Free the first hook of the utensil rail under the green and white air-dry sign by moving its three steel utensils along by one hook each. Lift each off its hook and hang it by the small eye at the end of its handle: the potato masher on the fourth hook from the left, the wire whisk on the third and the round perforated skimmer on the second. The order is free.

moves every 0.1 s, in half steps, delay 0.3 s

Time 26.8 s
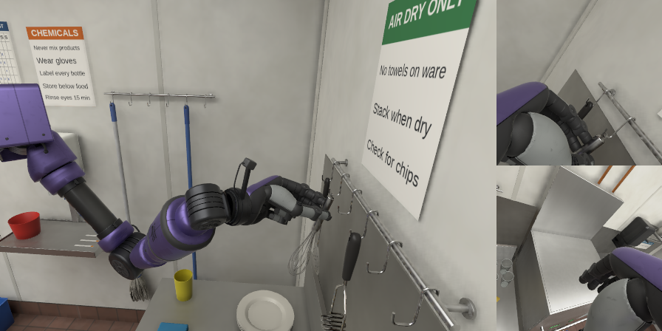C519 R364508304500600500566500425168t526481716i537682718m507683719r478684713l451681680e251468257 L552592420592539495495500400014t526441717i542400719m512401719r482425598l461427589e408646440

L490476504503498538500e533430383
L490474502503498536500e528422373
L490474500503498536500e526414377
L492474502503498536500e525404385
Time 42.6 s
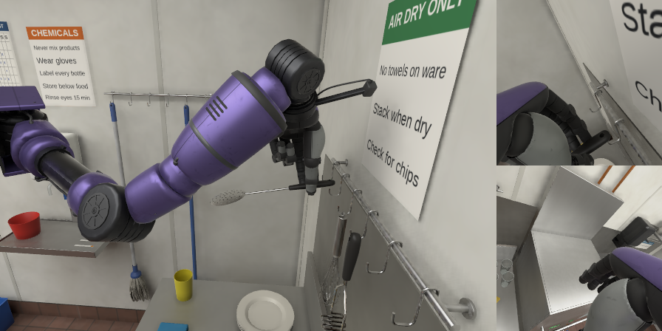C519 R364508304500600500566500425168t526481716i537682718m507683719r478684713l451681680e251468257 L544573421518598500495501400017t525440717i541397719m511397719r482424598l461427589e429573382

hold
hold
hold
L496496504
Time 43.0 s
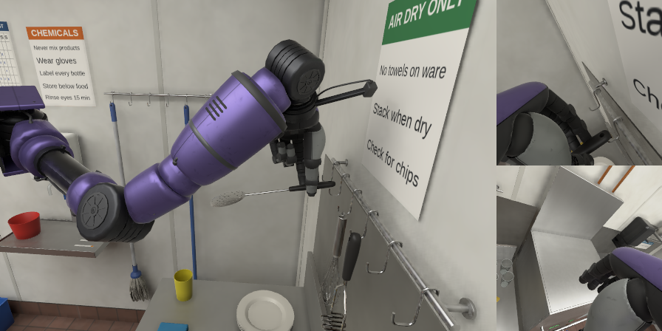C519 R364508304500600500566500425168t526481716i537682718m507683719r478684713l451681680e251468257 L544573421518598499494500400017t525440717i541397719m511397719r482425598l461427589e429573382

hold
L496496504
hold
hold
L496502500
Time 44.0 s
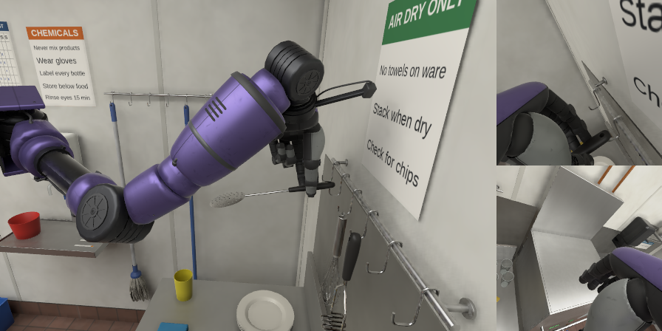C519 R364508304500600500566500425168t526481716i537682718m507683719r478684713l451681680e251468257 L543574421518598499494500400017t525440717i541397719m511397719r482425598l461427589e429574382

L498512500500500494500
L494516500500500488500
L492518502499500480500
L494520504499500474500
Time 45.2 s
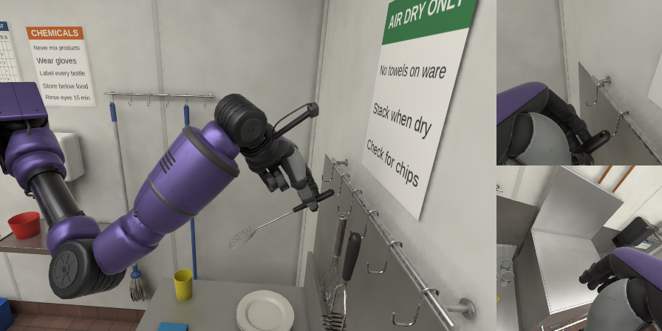C519 R364508304499600500566500425168t526481716i537682718m507683719r478684713l451681680e251468257 L546585421559580495493499400017t525440717i541397719m511397719r482425598l461427589e408612379

L506522504497500466500e474588579
L508520502497500464500e474582585
L510520502497500464500e477574591
L512520502497502466500e481562595
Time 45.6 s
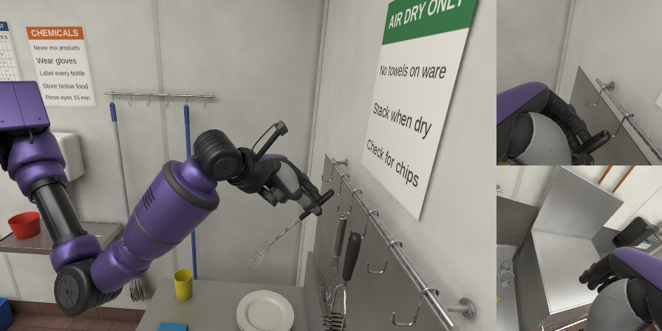C519 R364508304500600500567500425168t526481716i537682718m507683719r478684713l451681680e251468257 L548589421579561496494500400017t526440717i541397719m511397719r482425598l461427589e400634395

L514518504497502466500e487552598
L514516504497502464500e493542598
L516516502497502466500e499532590
L516514502499502470500e500518566
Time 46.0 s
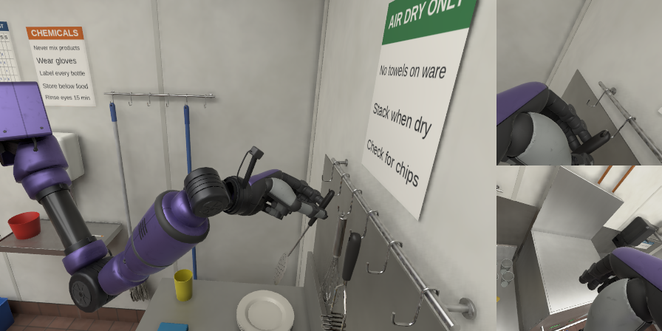C519 R364508304500600500567500425168t526481716i537682718m507683719r478684713l451681680e251468257 L552592420593537495495500400017t526440717i541397719m511397719r482425598l461427589e394650416

L514510502499502474500e501508536
L512506500499504480500
L506506500498502488500
L502504504498502492500
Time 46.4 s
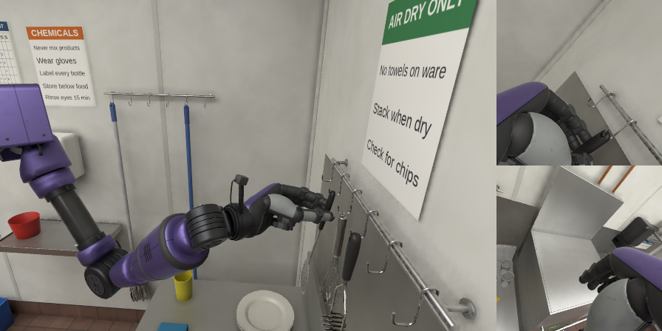C519 R364508304500600500567500425168t526481716i537682718m507683719r478684713l451681680e251468257 L556594420599513495495500400017t526440717i541397719m511397719r482425598l461427589e391656433

hold
L498500504
hold
hold
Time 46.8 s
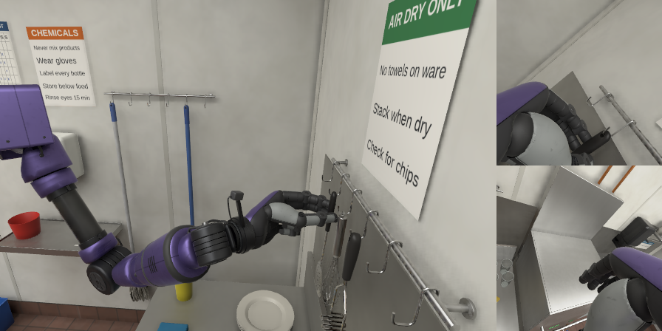C519 R364508304500600500566500425168t526481716i537682718m507683719r478684713l451681680e251468257 L558594420600502494494500400017t526440717i541397719m511397718r482425598l461427589e390658436

L496502504t505476492i498513495m499510495
L496502504500498500500t502492498i499504499m500504499
L496502504t500501500i500499500m500499500l500500501
L494502504t499502500i500498500m500497500l500500501
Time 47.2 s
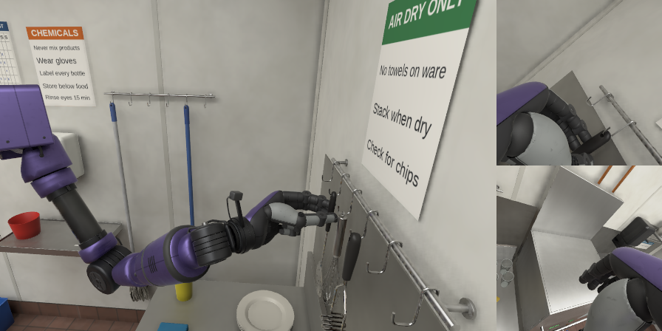C519 R364508304500600500566500425168t526481716i537682718m507683719r478684713l451681680e251468257 L558594420600503493493500400017t526440717i541397719m511397718r482425598l461427589e390658436

L488502504t499503500i500497500m500496500l501500500
L482500503t499503500i500496500m500496500l501500500
L468496505t500511500i500488500m500489501r500504505l501503506
L452494507m500489501r501506507l501501506e486508502
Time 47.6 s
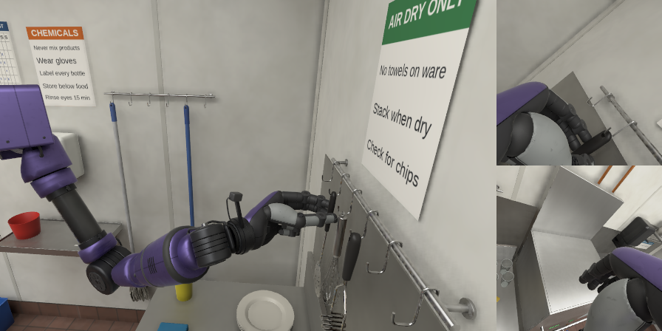C519 R364508304500600500566500425168t526481716i537682718m507683719r478684713l451681680e251468257 L557595420600503494494500400022t526443718i542395719m511395719r482425598l461427589e389658436

L430494508r500501509l502504510e483512526
L414494510m500497500r500501506l501500506e481514537
L408490509l500500505e471516525
L412488509r500500504l501500503e475514523
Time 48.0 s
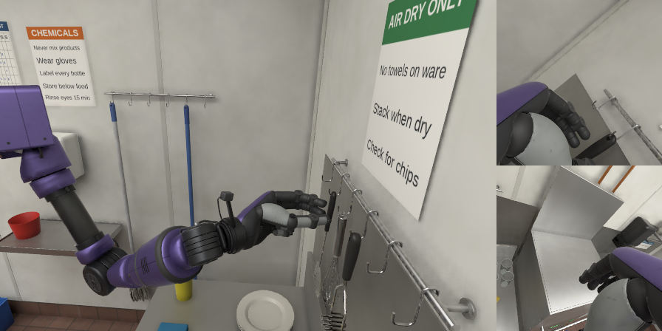C519 R364508304500600500566500425168t526481716i537682718m507683719r478684713l451681680e251468257 L549595421600503494494500400044t526453718i542383719m511384720r483430604l461429595e383662440

L422486508r500500504l501500503e489506530
L436488506l501501502e499502526
L454490507r500500504l501501502e500500508
L470494505
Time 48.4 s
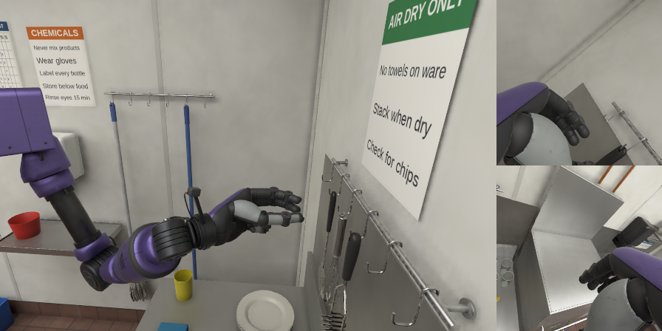C519 R364508304499600500566500425168t526481716i537682718m507683719r478684713l451681680e251468257 L530593422600503494494500400046t526454718i542383719m511382719r483429610l462430601e375666450

L484494504r500500503l501501501
hold
hold
hold
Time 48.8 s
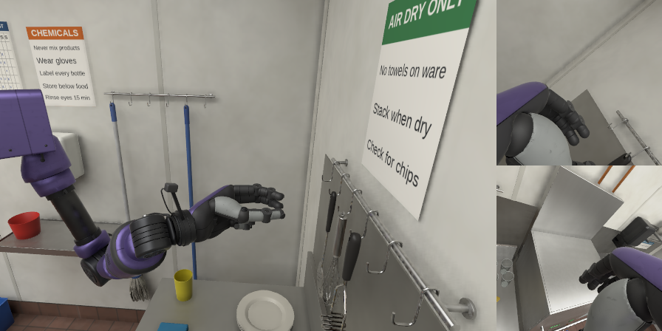C519 R364508304500600500566500425168t526481716i537682718m507683719r478684713l451681680e251468257 L521592422600503494494500400046t526455718i542383719m511382719r483429615l463431604e373667453

L498498504
hold
hold
hold
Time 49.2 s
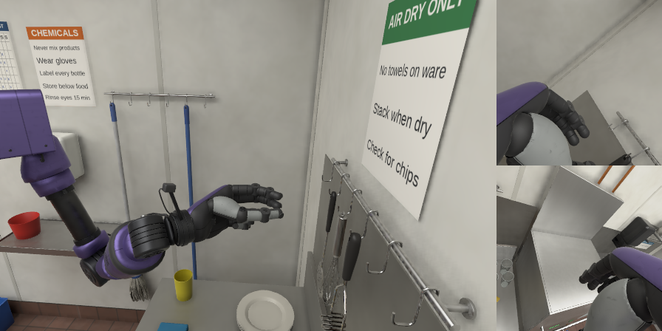C519 R364508304500600500566500425168t526481716i537682718m507683719r478684713l451681680e251468257 L520592422600503494494500400046t526455718i542383719m511382719r483429615l463431604e373667453

hold
hold
hold
hold
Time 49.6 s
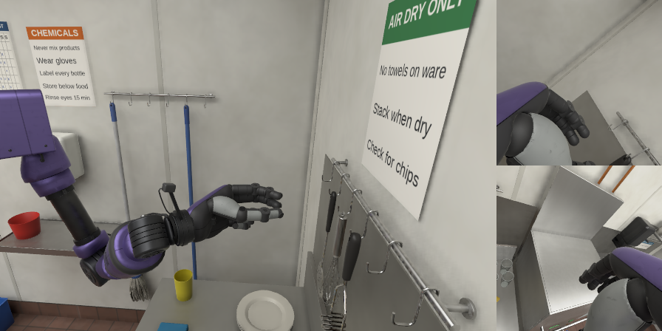C519 R364508304500600500566500425168t526481716i537682718m507683719r478684713l451681680e251468257 L520592422600503494494500400046t526455718i542383719m511382719r483429615l463431604e373667453

hold
hold
hold
hold
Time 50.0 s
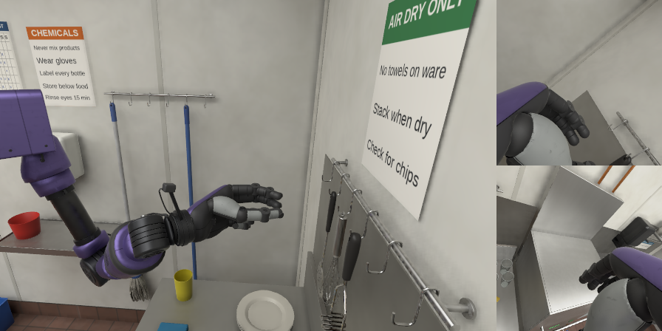C519 R364508304500600500566500425168t526481716i537682718m507683719r478684713l451681680e251468257 L520592422600503494494500400046t526455718i542383719m511382719r483429615l463431604e373667453

done
